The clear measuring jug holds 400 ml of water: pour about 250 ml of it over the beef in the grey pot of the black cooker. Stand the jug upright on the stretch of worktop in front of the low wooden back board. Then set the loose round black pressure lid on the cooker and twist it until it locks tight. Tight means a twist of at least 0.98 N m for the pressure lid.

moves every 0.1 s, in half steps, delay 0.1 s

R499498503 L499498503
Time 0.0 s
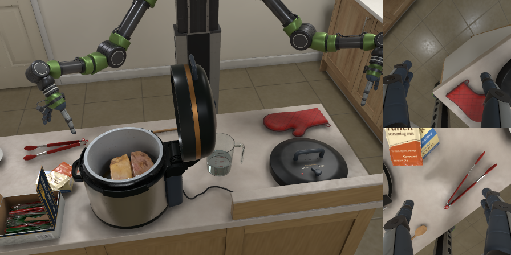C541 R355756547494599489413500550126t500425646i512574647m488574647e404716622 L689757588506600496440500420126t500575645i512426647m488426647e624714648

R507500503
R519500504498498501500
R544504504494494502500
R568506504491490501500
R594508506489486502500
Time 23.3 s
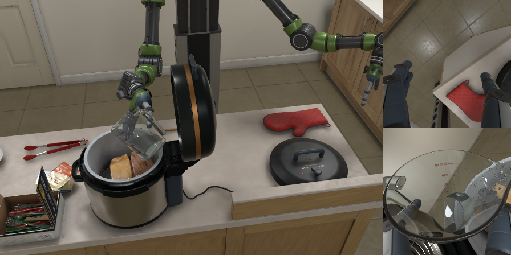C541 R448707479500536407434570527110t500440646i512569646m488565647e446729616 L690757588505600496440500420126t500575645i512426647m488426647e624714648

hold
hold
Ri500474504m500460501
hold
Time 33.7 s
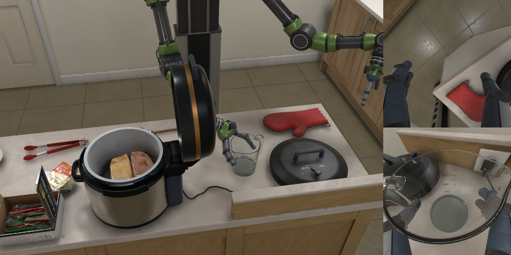C541 R544779522558554439427501432110t500439646i512569646m488565647e469733624 L690757588505600496440500420126t500575645i512426647m488426647e623715648

hold
hold
hold
hold
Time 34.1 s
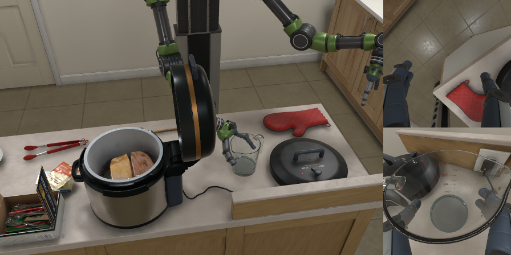C541 R544779522558554439427501432110t500439646i512569646m488565647e469733624 L690757588505600496440500420126t500575645i512426647m488426647e623715648

hold
hold
hold
hold
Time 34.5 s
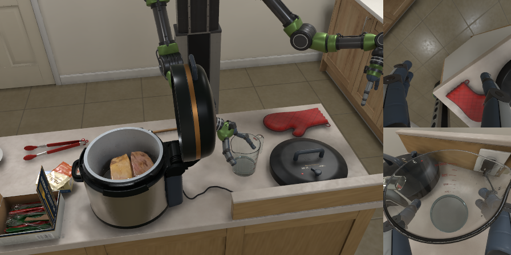C541 R544779522558554439427501432110t500439646i512569646m488565647e469733624 L690757588505600496440500420126t500575645i512426647m488426647e623715648

R497498502t500526501i500483504m500471503
Rt500507501i500495502m500492502
Rt500499500i500501500m500501500
Rt500498500i500502500m500503500
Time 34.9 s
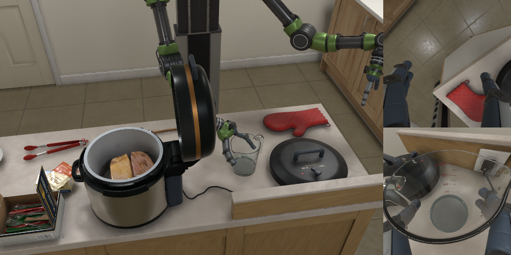C541 R544779522558554439427501432111t500438645i512569646m488565647e469733624 L690757588505600496440500420126t500575645i512426647m488426647e623715648

Rt500498500i500503500m500504500
Rt500496500i500504500m500504500
Rt500488500i500503501m500506500
Ri500501501
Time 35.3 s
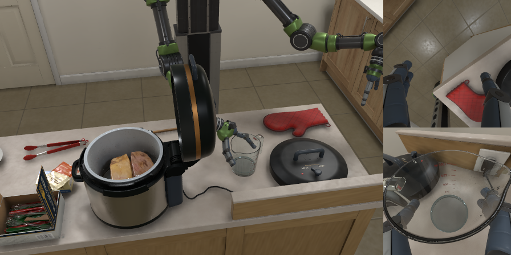C541 R544779522558554439427501432119t500435645i512573646m488569646e469733624 L690757588505600496440500420126t500575645i512426647m488426647e623715648

Rt500493500
hold
Ri500498500
hold
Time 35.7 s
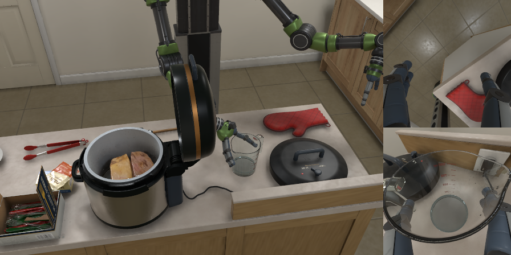C541 R544779522558554439427501432126t500424645i512575646m488574646e469733624 L690757588505600496440500420126t500575645i512426647m488426647e623715648

R498498504i500499500
R493494507
R487490513
R479482522
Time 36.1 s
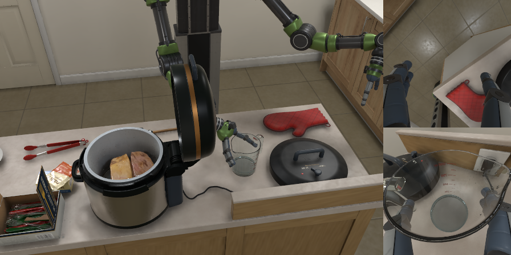C541 R544779522558554439427501432126t500424645i512574646m488574646e469733625 L690757588505600496440500420126t500575645i512426647m488426647e623715648

R472476529
R466472535
R464466537
R464458537
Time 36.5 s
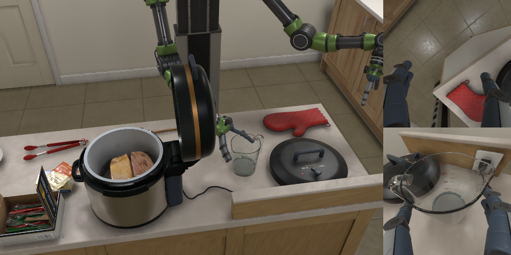C541 R540776526558554439427501432126t500424645i512574646m488574646e466736630 L690757588505600496440500420126t500575645i512426647m488426647e623715648

R466448535
R468440534
R471436532
R475446524
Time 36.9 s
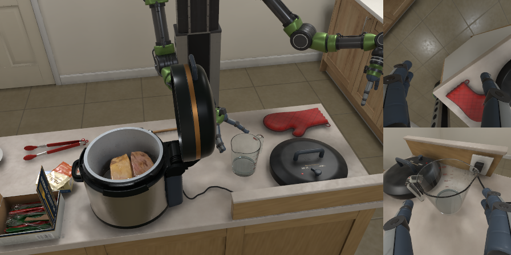C541 R534767533558554439427501432126t500424645i512574646m488574646e463740638 L690757588505600496440500420126t500575645i512426647m488426647e623714648

R482462517
R490478510
hold
hold
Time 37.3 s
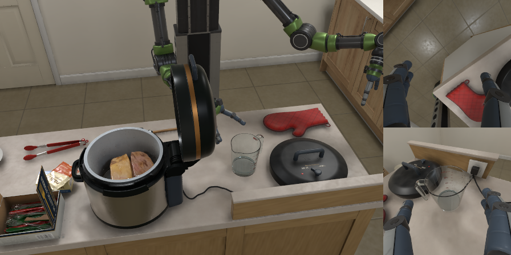C541 R531760536558554439427501432126t500424645i512574646m488574646e462741640 L690757588505600496440500420126t500575645i512426647m488426647e623714648

hold
hold
R498496504t500501500i500499500m500499500
R498488504498500504500t500510500i500490500m500490500
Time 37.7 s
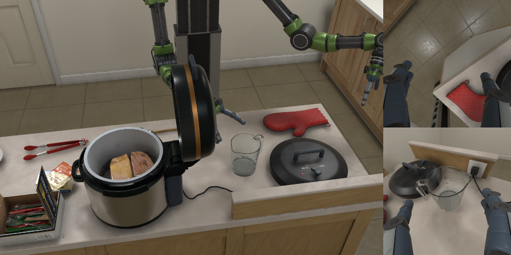C541 R531760536558554439427501432126t500424645i512574646m488574646e461741641 L690757588505600496440500420126t500575645i512426647m488426647e623714648

R499474506493498507500t500512500i500488500m500488500
R508454504486492515500t500512500i500489500m500488500
R519438504481488522500t500511500i500489500m500489500
R540426502476482529500t500512500i500489500m500489500
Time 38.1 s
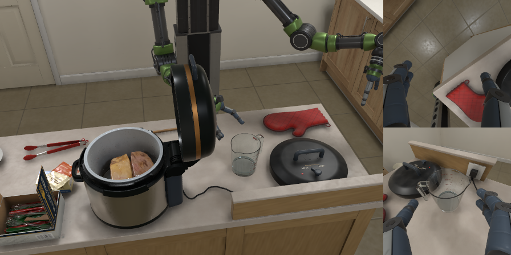C541 R531756536557554438428496431110t500436646i512562647m488562647e462741640 L690757588505600496440500420126t500575645i512426647m488426647e623714648

R559422498474478533500t500512500i500489500m500489500
R581426495472474534500t500511500i500489500m500489500
R598434491473474535500t500511500i500489500m500488500
R607442490473474535500t500512500i500489500m500488500
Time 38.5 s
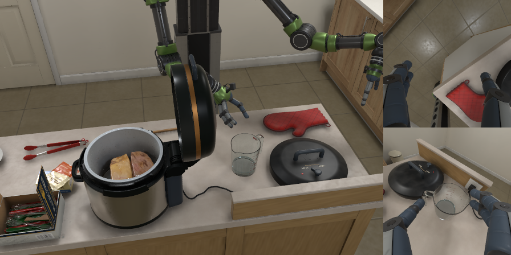C541 R541743536554555436440472425084t500449646i512550647m488550647e468737633 L690757588505600496440500420126t500575645i512426647m488426647e623714648

R612444491472476534500t500512500i500488500m500488500
R614448492474476533500t500512500i500488500m500488500
R613448495474478533500t500512500i500488500m500488500
R614448497474478533500t500504499i500497499m500497499
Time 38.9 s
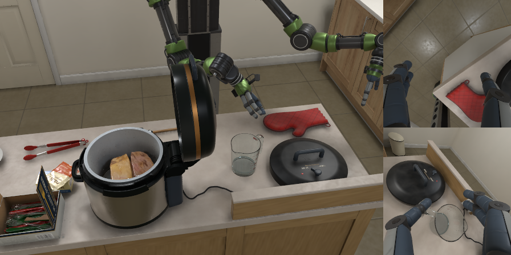C541 R561734533552556435460449424057t500462646i512537647m488537647e482729623 L690757587506600496440500420126t500575645i512426647m488426647e623715648

R615448498472478534500t500515496i500488497m500488497
R614448500472478534500t500503499i500498499m500498499
R612448501475478534500t500514496i500489498m500489498
R602452503475480531500t500496502i500501502m500501502
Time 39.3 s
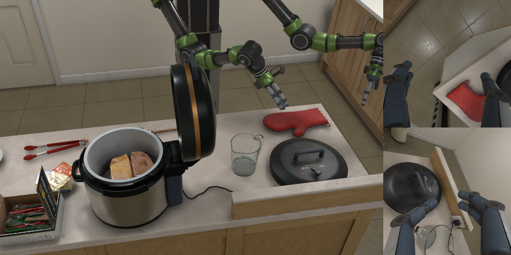C541 R581725532550555433483431430035t500475644i512527645m488526645e498717618 L690757588506600496440500420126t500575645i512426647m488426647e623715648

R588456505479482526500
R565466506482486520500
R542476505487490513500m500502500
R521486505
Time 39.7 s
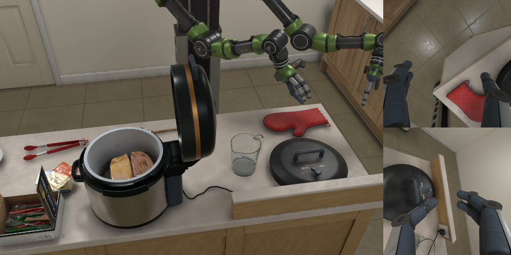C541 R598718532548555431503421439038t500472645i512527647m488527647e511703615 L690757588505600496440500420126t500575645i512426647m488426647e623715648

hold
hold
hold
hold
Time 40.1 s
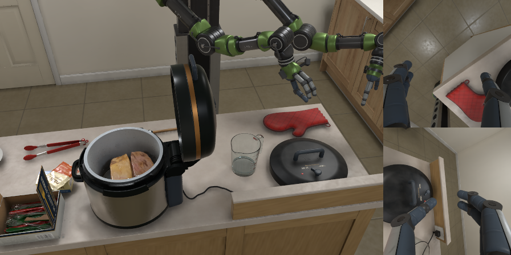C541 R601716533548554431507419441039t500471646i512528647m488527646e514700616 L690757588505600496440500420126t500575645i512426647m488426647e623715648

hold
R497504502 L497502502
R497514502e503508498 L497512502e503510498
R497528502e503522498 L497526502e503526498
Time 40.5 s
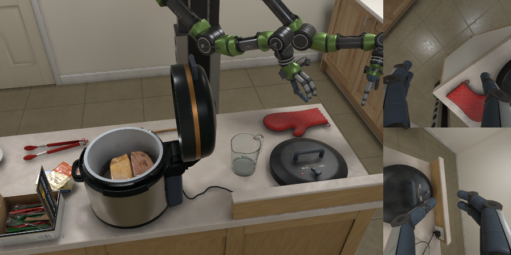C541 R601717533548554431507419441039t500471646i512528647m488527646e514700616 L690757588505600496440500420126t500575645i512426647m488426647e623715648

R497540502e505536497 L497540502e503540498
R497550502e503544498 L498550501e503546498
R497560502e502548499 L498560501e503548498
R497558502e502548499 L497558502e503548498
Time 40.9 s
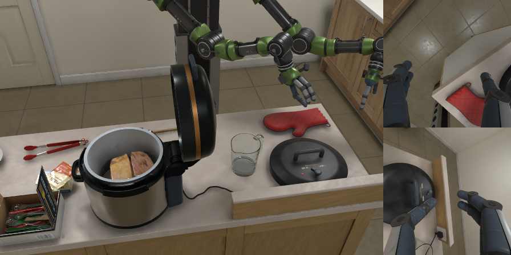C541 R601723533548554431507419441039t500471646i512528647m488527646e514706616 L690763588505600496440500420126t500575645i512426647m488426647e623721648

R497552502e503546498 L497552502e503546498
R497548502500500500500e503544498 L497546502e503546498
R497548502e503544498 L497546502e503546498
R497546502e503544498 L497546502e503546498
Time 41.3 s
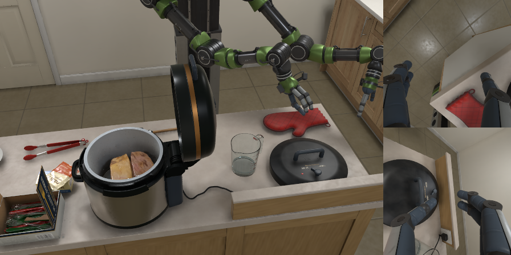C541 R601734533548554431507419441039t500471646i512528647m488527646e514716616 L690774588505600496440500420126t500575645i512426647m488426647e623730648

R498546504e503544498 L497548502e503546498
R498544504e503544498 L498546501e503546498
R498546504e503546498 L498546501e503546498
R497548502e503546498 L497546502e503548498
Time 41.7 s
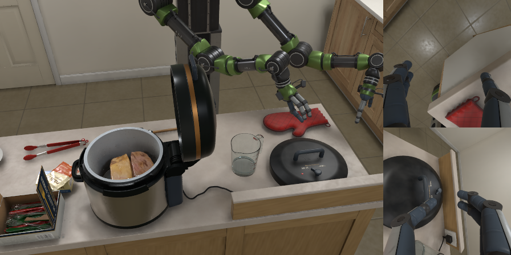C541 R601742533548555431507419441039t500471646i512528647m488527646e514724616 L690783588505600496440500420126t500575645i512426647m488426647e623739648

R497550502e502546499 L497548502e503548498
R497552502e502546499 L497550502e503548498
R497550502e502546499 L498548501e503546498
R497548502e503546498 L498548501e503546498
